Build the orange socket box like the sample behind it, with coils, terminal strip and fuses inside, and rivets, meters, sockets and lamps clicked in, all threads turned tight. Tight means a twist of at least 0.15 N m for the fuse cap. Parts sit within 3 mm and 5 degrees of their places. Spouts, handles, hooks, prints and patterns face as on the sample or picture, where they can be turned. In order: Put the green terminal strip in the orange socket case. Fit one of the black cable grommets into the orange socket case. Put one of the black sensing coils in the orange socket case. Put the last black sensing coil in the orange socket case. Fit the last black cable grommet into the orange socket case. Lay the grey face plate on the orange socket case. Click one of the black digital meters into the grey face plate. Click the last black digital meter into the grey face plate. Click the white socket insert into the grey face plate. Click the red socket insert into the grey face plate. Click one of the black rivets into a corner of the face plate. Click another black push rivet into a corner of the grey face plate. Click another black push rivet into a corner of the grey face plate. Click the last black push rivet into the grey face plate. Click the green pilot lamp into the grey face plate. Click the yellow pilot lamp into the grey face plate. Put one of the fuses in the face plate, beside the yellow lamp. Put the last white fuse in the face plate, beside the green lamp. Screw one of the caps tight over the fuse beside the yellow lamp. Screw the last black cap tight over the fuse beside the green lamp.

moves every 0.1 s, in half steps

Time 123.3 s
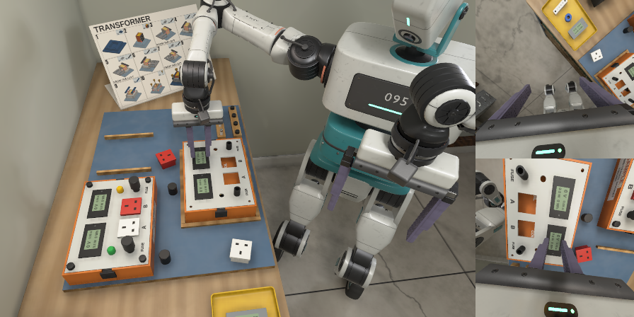C546 R479673419500600500401500485032e487598493 L565624332500600500411500545128e638572329

hold
hold
R500506500
R500518500
R500526500
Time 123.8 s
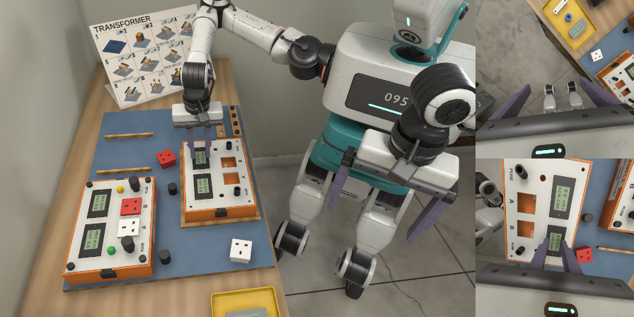C546 R479675419500600500401500485032e487598493 L565624332500600500411500545128e638572329

R500528500
R500528500
R500538502
R500534502
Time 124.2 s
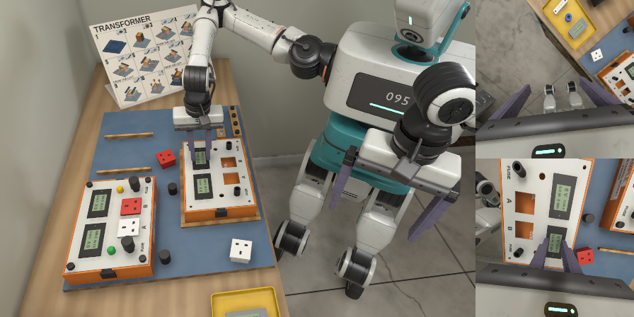C546 R479677419499600500401499485032e487597493 L565624332499600500411500545128e638571329

R500518502
R500506502
R500498500500500500500
R500494500
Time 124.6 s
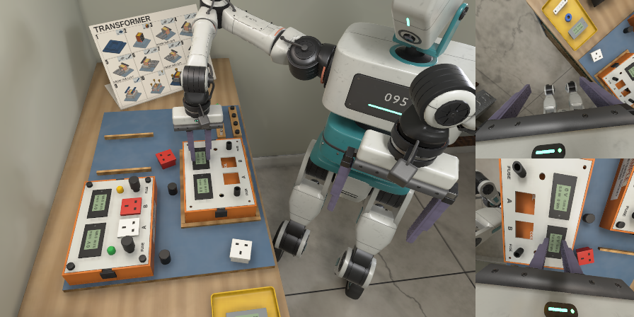C546 R479677419500600500401500485032e487598493 L565624332500600500410500545128e638572329

hold
hold
hold
R505474492500502500539
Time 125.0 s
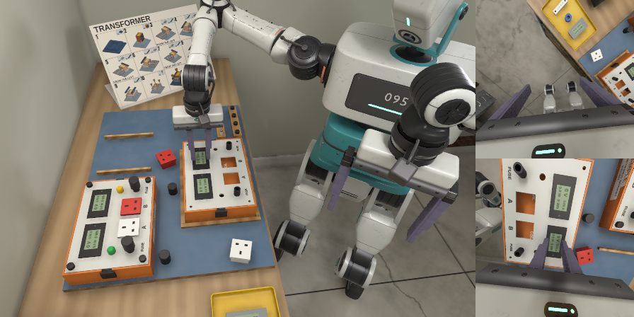C546 R479676419500600500401500485032e487597493 L565624332500600500411500545128e638572329

R510450479
R522456451500504500500
R532474426500508500500
R537490414500510498500
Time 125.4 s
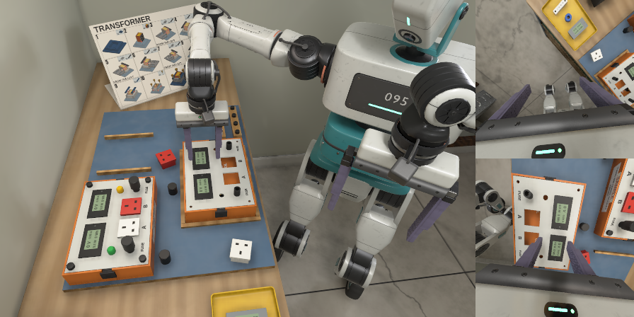C546 R484667409500600500401499489071e481605484 L565624332500600500411500545128e638571329

R539502411500510500500
R541508411500510500500e468562385
R539508411500510500500e480550386
R539508411500510500500e490540387
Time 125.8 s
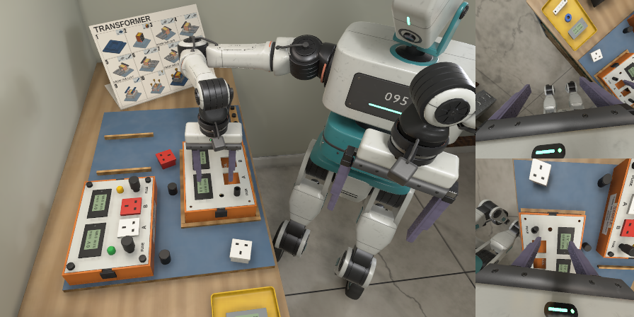C546 R493668389500600500400500497071e473619459 L565624332500600500411500545128e638571329

R541508411500510500500e498528394
R541508411498508500500e501500406
R539510411498508500500e507494410
R537510412498510500500e513492413
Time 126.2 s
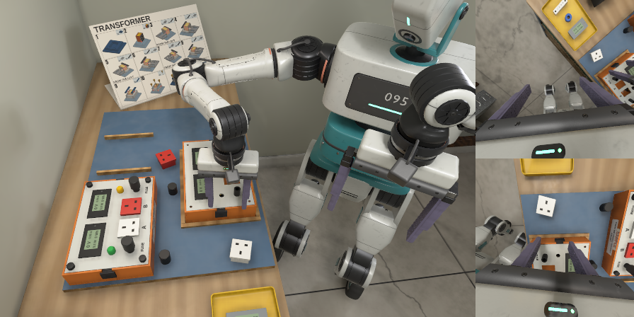C546 R502670369500600501400500504071e474621436 L565624332500600500411500545128e638572329

R537514412498510500500e518490415
R534524420498508500500
R529534434498506500500
R517540459498504500500
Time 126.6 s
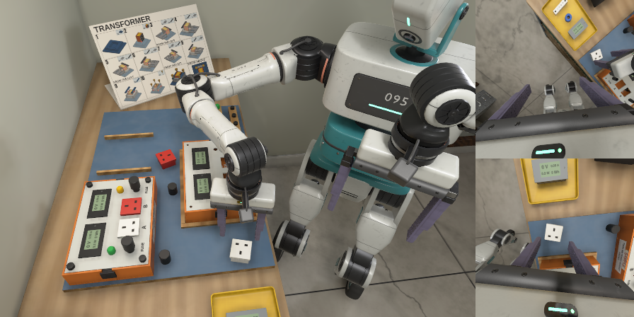C546 R509675352500600501401500511071e479622419 L565624332500600500411500545128e638571329

R509540483498502500500
R502526494
hold
hold
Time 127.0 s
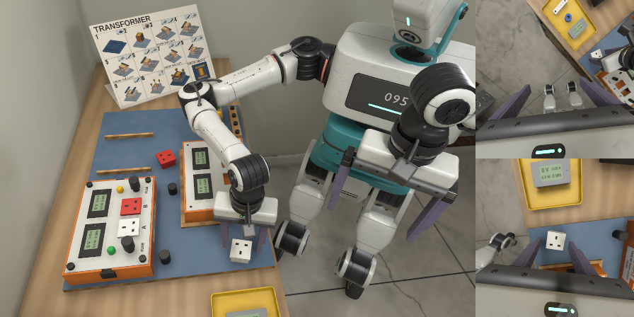C546 R510680349500600500401500512071e480624417 L565624332500600500411500545128e638571329

hold
R498512500
R496524500500502500500
R496524500
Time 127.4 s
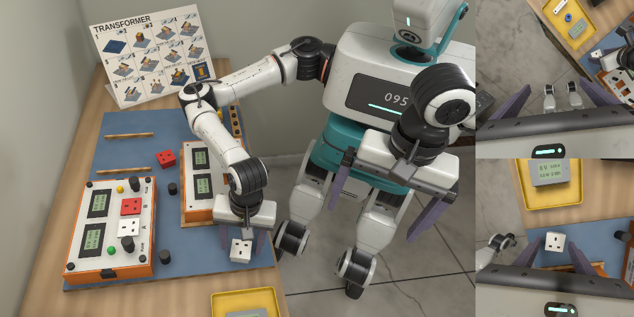C546 R510683349500600500401500513071e480625418 L565624332500600500411500545128e638572329

R498516500
R500508500
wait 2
R500500500500500500466
hold
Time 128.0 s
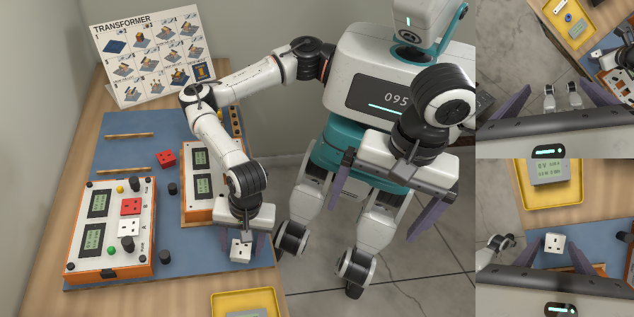C546 R510685349500600500401500513071e480626418 L565624332500600500411500545128e638572329

hold
hold
hold
hold
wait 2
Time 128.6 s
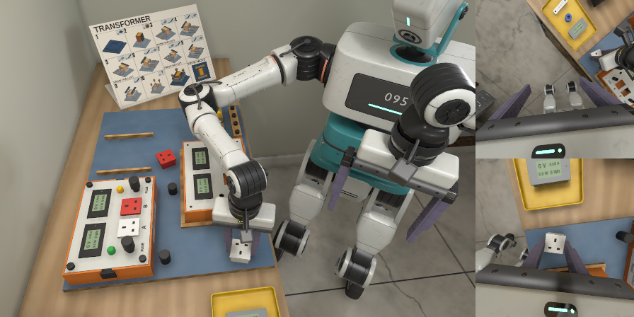C546 R510685349500600500401500513049e480626418 L565624332500600500411500545128e638572329

R500470506500504500500
R499440512500508500500
R496440528500520500500
R495456544502532500500
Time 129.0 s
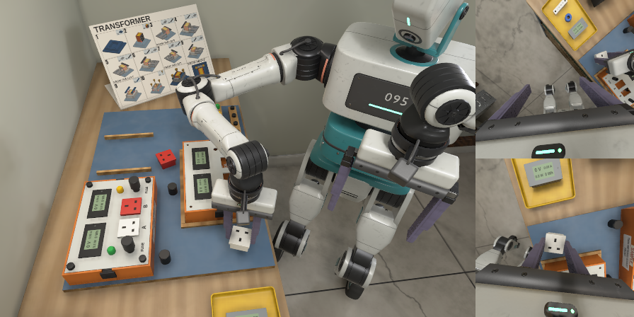C546 R509674354500600500403500524049e479622420 L565624332500600500411500545128e638571329

R494466550502536500500
R494470550500536500500
R494472550500534500500e485480543
R494472550502534498500e485470545
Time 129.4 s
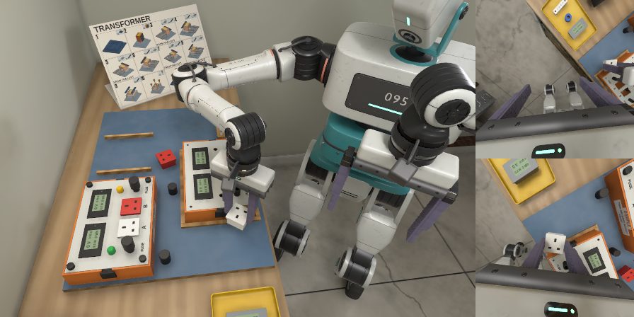C546 R508668365500600499413500550049e475619429 L565624332500600500411500545128e638571329

R494472550502536498500e487468545
R494474550502536500500e491482541
R494480550502536500500e493490544
R494488550502536500500
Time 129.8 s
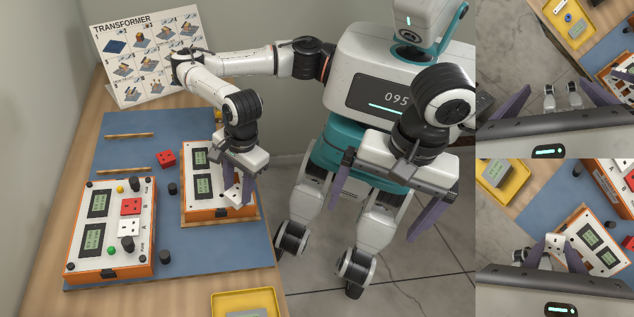C546 R506663376500600500431500572049e473614440 L565624332500600500411500545128e638571329

R494494550500536500500
R492496550500536500500
R494496550502534498500
R494498550502534498500
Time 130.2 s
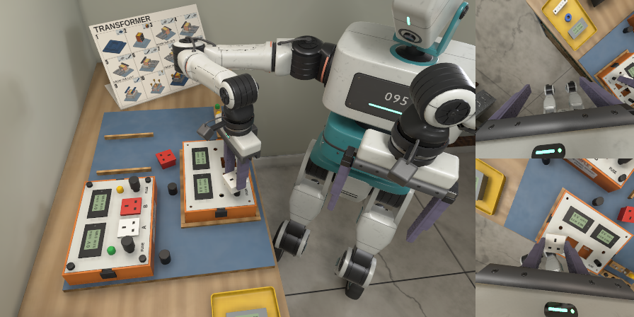C546 R505662387500600500453500588049e472613451 L565624332500600500411500545128e638571329

R494498550500536500500
R494498550500536500500
R494512548502534500500
R495528542502530500500
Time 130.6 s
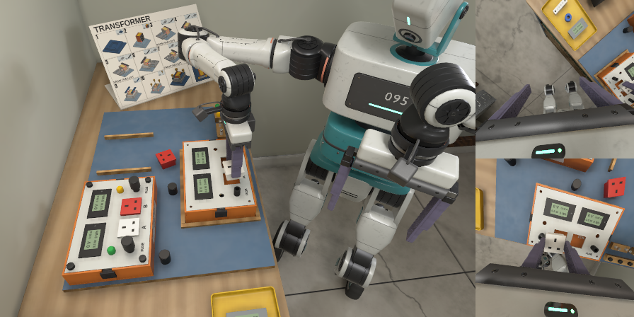C546 R503664398500600500479500598049e474611464 L565624332500600500411500545128e638571329

R496538528500520500500
R497540514500508500500
R498526504
R500508500500500500500
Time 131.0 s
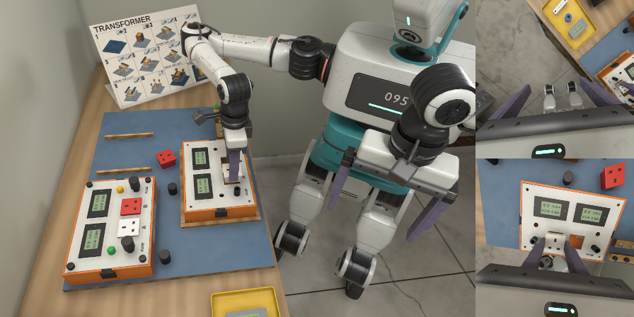C546 R503670401500600500485500599049e475611470 L565624332500600500411500545128e638571329

hold
hold
R498504500
R496510500
R496516500
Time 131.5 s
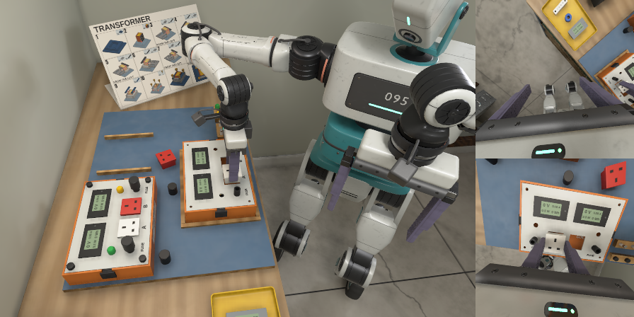C546 R503671401500600500485500599049e475611471 L565624332500600500411500545128e638571329

R498520500
R500522500
R500524500
R500524500
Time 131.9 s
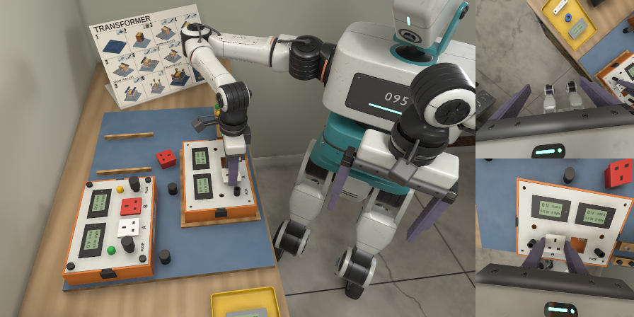C546 R502676401500600500485500599049e475612471 L565624332500600500411500545128e638571329

R500524500
R500528500
R500530502
R500516500
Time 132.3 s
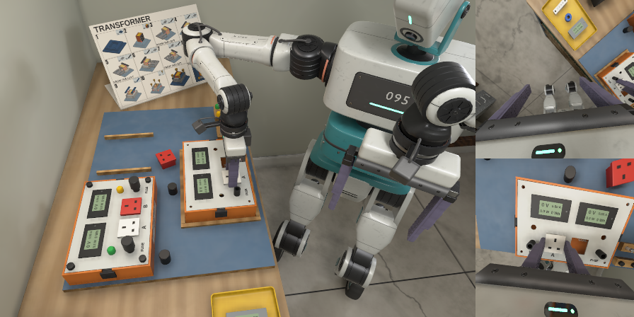C546 R503677401499600499485501599049e475612471 L565624332500600500411500545128e638571329

R500502500
R500498500
hold
hold
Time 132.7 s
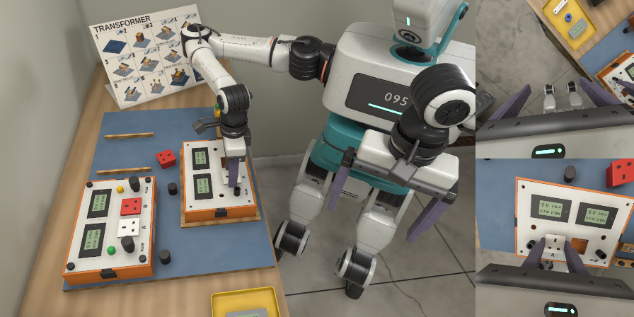C546 R502677401500600499485501599049e475612471 L565624332500600500411500545128e638571329

hold
R500498500502500500511
hold
hold
hold
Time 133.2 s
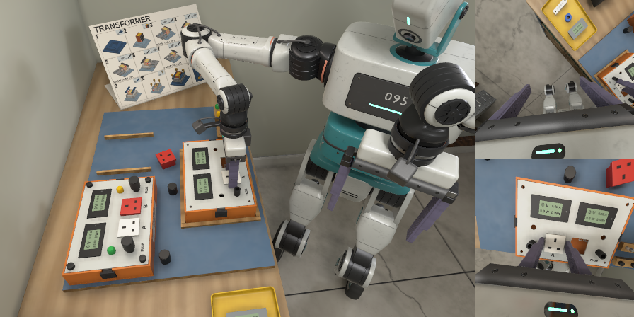C546 R502677401500600500485500599060e475612471 L565624332500600500411500545128e638571329

hold
hold
R500496500
R500474500
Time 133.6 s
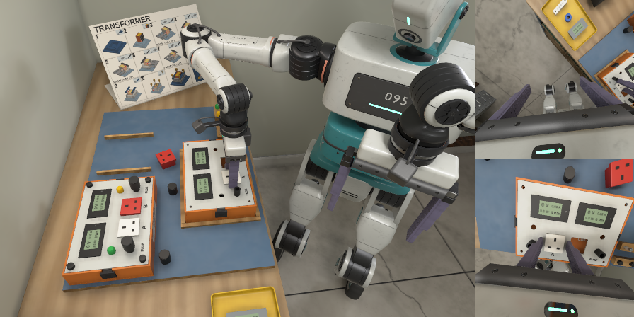C546 R502676401500600500485500599060e475612471 L565624332500600500411500545128e638571329

R500450500
R500440500
R500438500
R500438500
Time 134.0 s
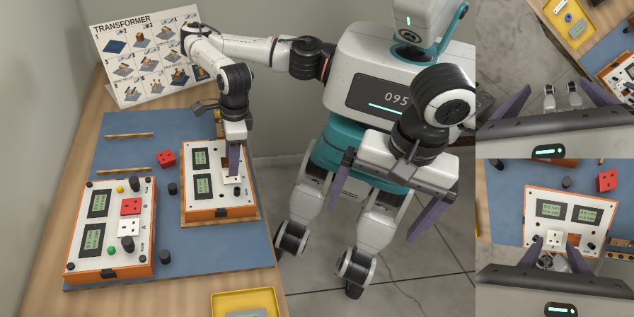C546 R502662401499600500485500599060e475610469 L565624332500600500411500545128e638571329

R500442500
R500466500
R502490500
hold
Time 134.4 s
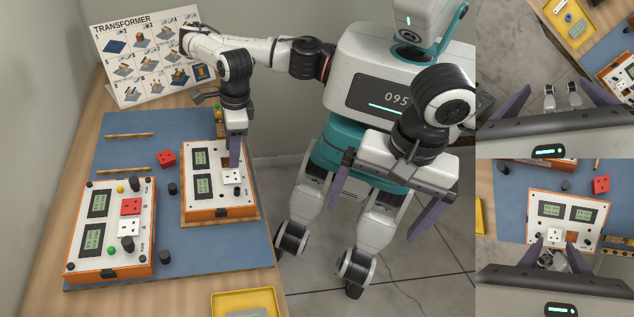C546 R503656401499600500485500599060e474610467 L565624332500600500411500545128e638571329

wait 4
R498502500
hold
hold
hold
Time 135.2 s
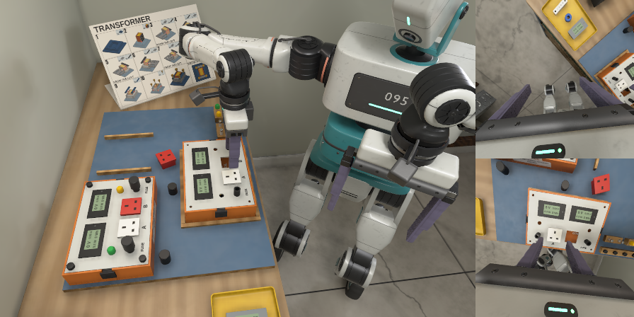C546 R502656401499600500485500599060e474610467 L565624332500600500411500545128e638571329

B496500500
B485500500
B470500501
R504498504498500500500 B457500501
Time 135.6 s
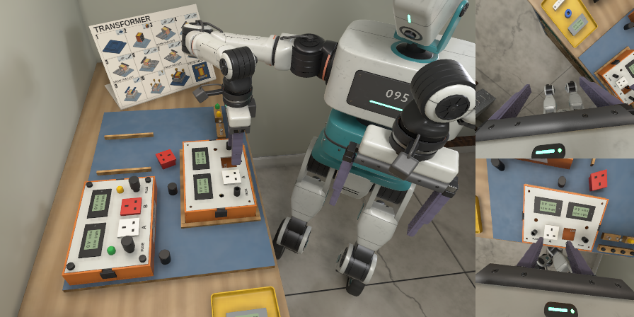C546 R505656406500600501485499599060e477610473 L567625337500600500410500545128e641571335

B449500501
B446500501
R500500500 B448500501
B456500501
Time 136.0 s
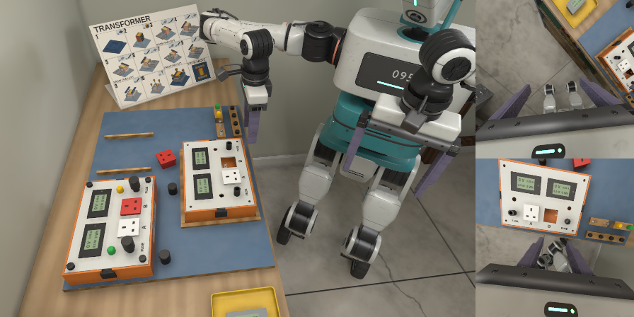C546 R516656427500600500485500599060e487609494 L578624359500600500410500544128e652571356

B468500501
B483500500
hold
hold
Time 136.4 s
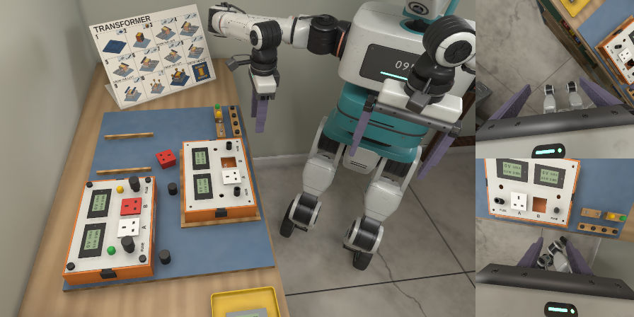C546 R520656436500600500485500599060e492609502 L583624367500600500410500544128e656571364

hold
hold
hold
hold
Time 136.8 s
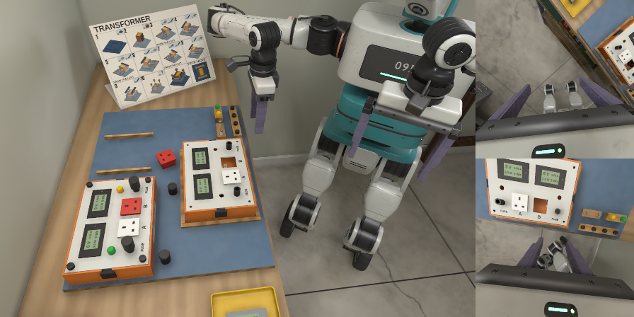C546 R520656435500600500485500599060e491609502 L582624366500600500410500544128e656571364

hold
R478506498500510500505
R456510495500522500500
R440514494500530500500
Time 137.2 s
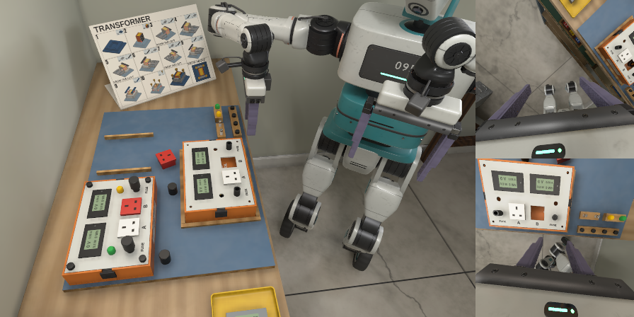C546 R514658434500600500496500600065e492610503 L582624366500600500410500544128e656571364

R432516493500532500500
R429518491500534502500
R429518491500536502500
R429516491500534500500
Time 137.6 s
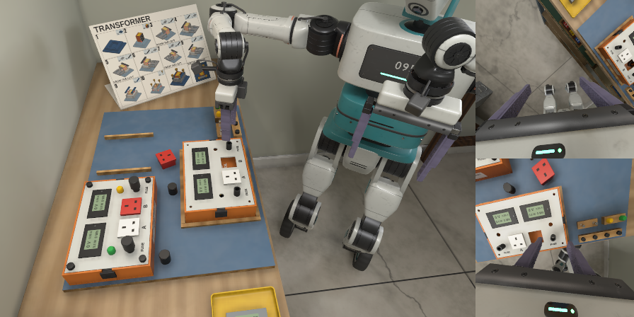C546 R498662432500600500522500597065e493610506 L582624366500600500410500544128e656571364

R429516491500534502500
R430518491500534502500
R430516491500534502500
R430516491500536502500
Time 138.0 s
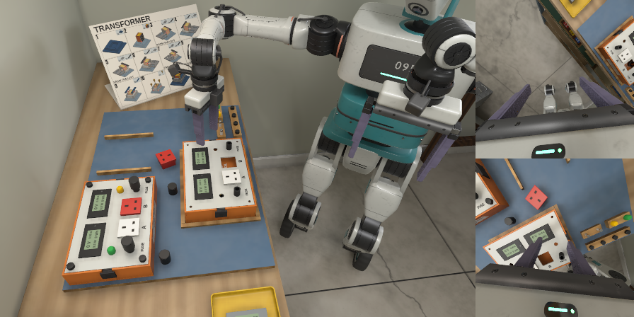C546 R482665430500600500547500588065e492611504 L582624366500600500410500544128e656571364

R430518491500534502500
R428518493500534502500
R429516491500534502500
R430516491500534502500
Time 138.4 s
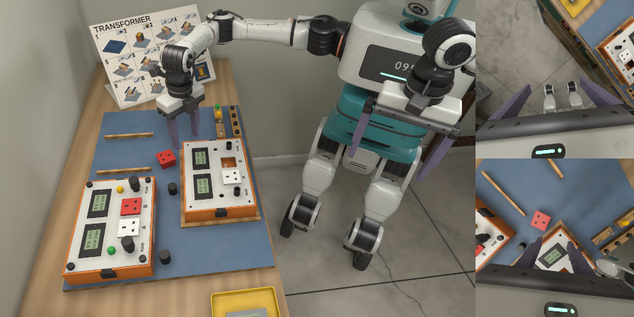C546 R466669428500600501569499572065e491613499 L582624366500600500410500544128e656571364

R430518491500534502500
R434526491500532502500
R442534492500528502500
R462542495500518502500
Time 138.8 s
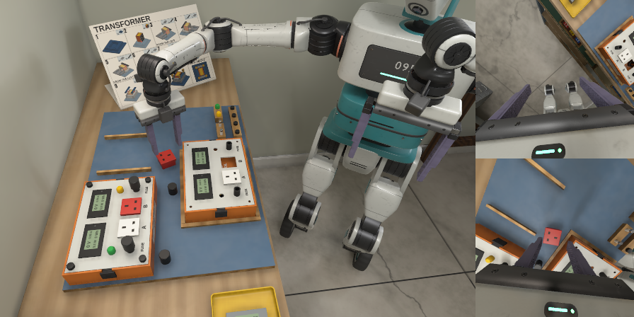C546 R453676426501600501584499554065e490616491 L582624366500600500410500544128e656571364

R482540499498508502500
R494524500
R498508500
R500500500500500500500
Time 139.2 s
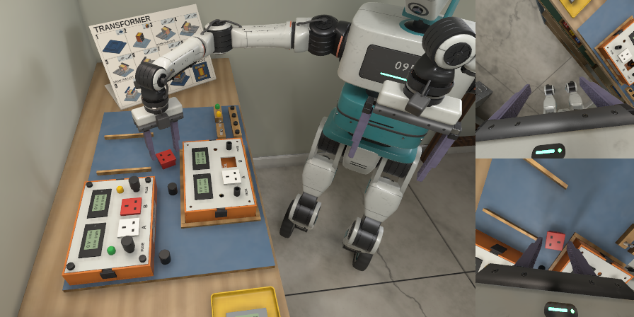C546 R451680426500600500585500553065e490617491 L583624366500600500410500544128e656571364

hold
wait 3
R500500498
hold
R500498498
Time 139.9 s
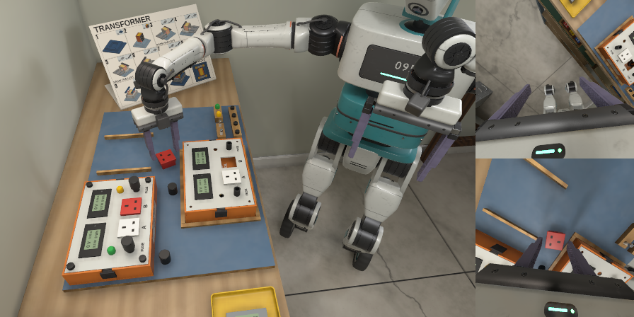C546 R451680426500600500585500553065e490617490 L582624366500600500410500544128e656571364

hold
hold
hold
R500514500500502500500
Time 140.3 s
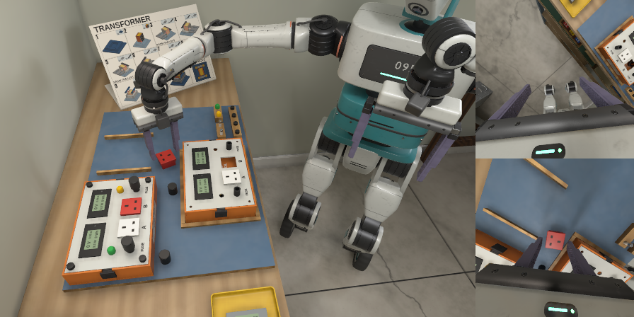C546 R451680426500600500585500552065e490617490 L582624366500600500410500544128e656571364

R500526502
R502524502
R500516502
R500508500
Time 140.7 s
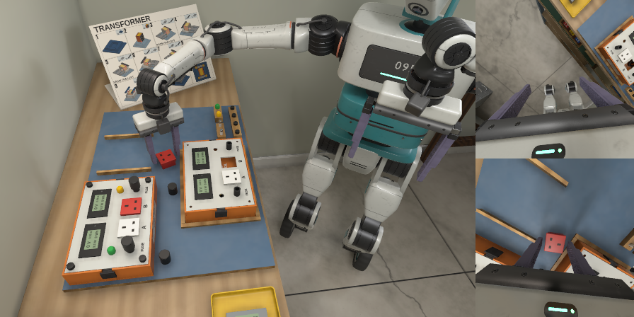C546 R451685426500600500586500552065e490618491 L582624366500600500410500544128e656571364

R500504500
hold
R500500500500500502472
hold
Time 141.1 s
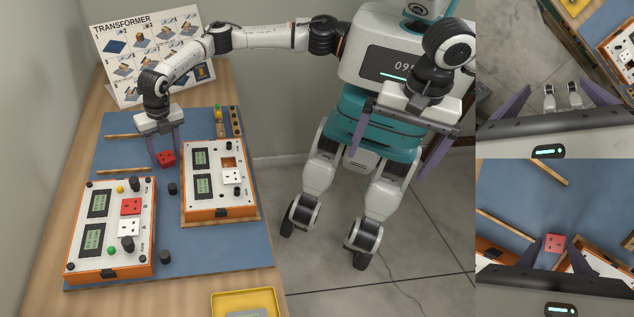C546 R452685426500600500585500552065e490618491 L582624366500600500410500544128e656571364

hold
hold
hold
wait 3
R502466500500498500500e498482502
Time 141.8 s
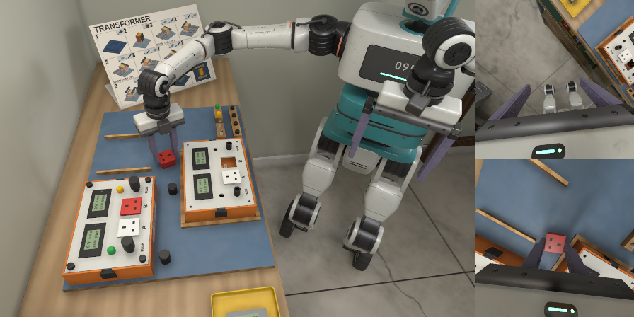C546 R451685426500600500586500552049e490618491 L582624366500600500410500544128e656571364

R506432498500492500500e498476502
R514422497500480498500
R520434498502468498500
R522460496500464500500
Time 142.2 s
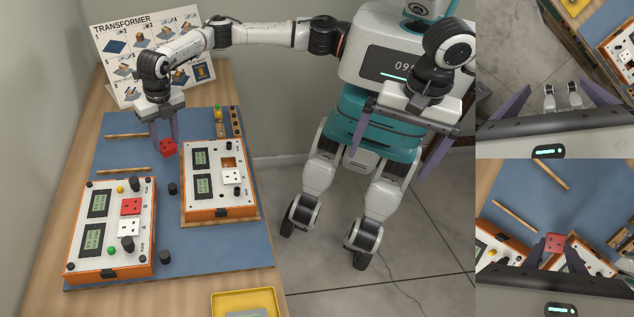C546 R454670426500600500577500564049e490614491 L582624366500600500410500544128e656571364

R523482494500464500500
R522494496500464500500
R522496496500464498500
R522498496500464498500
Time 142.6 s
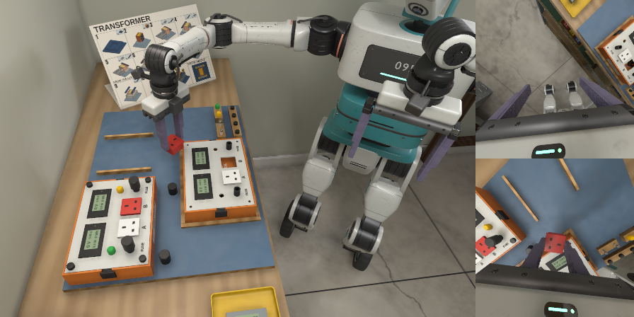C546 R459667425500600500556500583049e490613492 L582624366500600500410500544128e656571364

R522498496500462500500
R524498496500462500500
R524496496500464500500
R522496496500466500500
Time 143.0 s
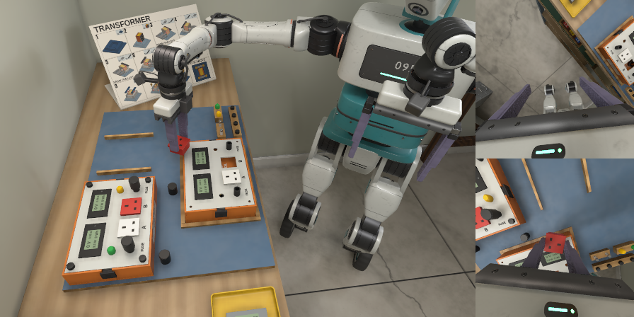C546 R465667424500600500530500595049e490613493 L582624366500600500410500544128e656571364

R522496496500464498500
R522496496500464498500
R523496494500464500500
R523496494500464500500
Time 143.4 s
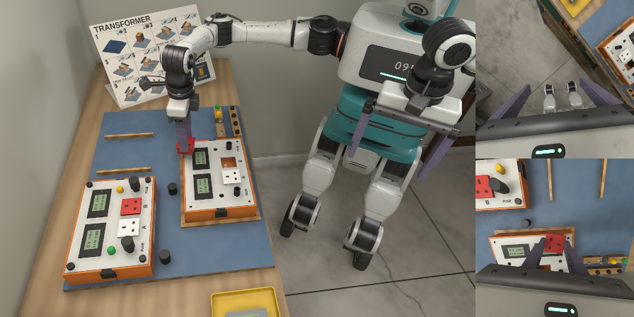C546 R470666423500600500502500600049e490613494 L582624366500600500410500544128e656571364

R522496496500464500500
R522496496500464500500
R522496496500464498500
R522496496500464498500
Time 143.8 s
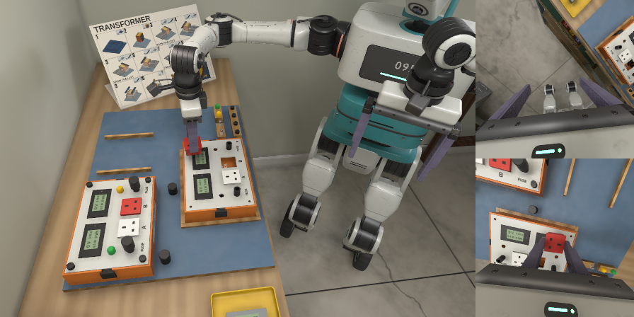C546 R475665422500600500474500597049e490613493 L582624366500600500410500544128e656571364

R522496496500464500500
R522496496500464500500
R524496496500464500500
R522498496500464500500
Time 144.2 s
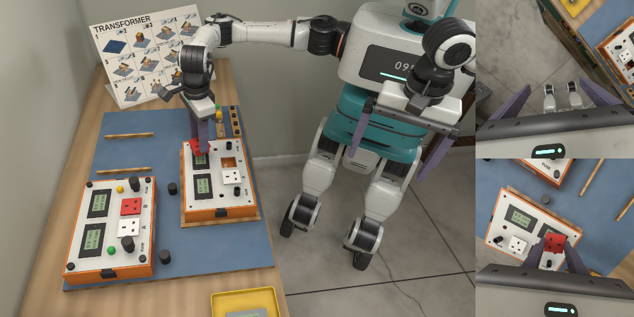C546 R480664421500600500448500585049e490613493 L582624366500600500410500544128e656571364

R522498496500464500500
R522496496500464498500
R525496494500464498500
R523496494498464500500
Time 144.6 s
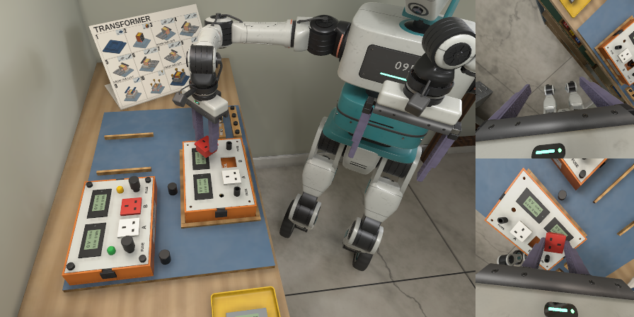C546 R485664420500600501426500567049e490613492 L582624366500600500410500544128e656571364

R522496496500464500500
R522496496500464500500
R522496496500462500500e498490496
R522496496500464498500e498490494
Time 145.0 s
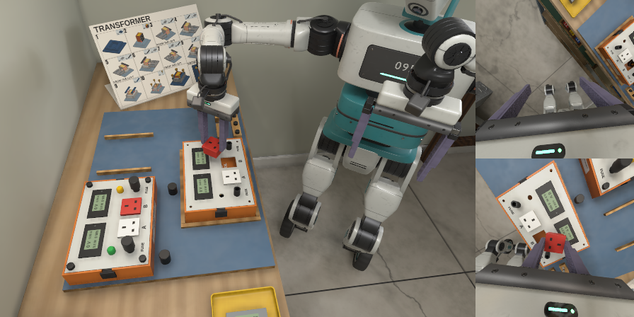C546 R490663419499600500410499543049e490613492 L582624366500600500410500544128e656572364

R522496496500464498500e500502498
R524496496500464500500e500506496
R522496496500464500500e498498494
R522498496500464500500
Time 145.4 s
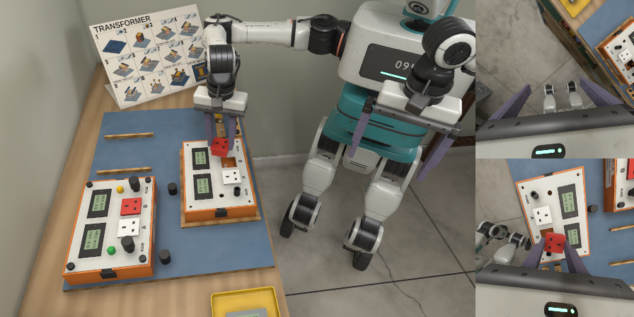C546 R495662418500600500401500516049e490612490 L582624366500600500410500544128e656571364

R522498496500464500500
R522512496500466498500
R520528498500470498500
R512540497500480500500
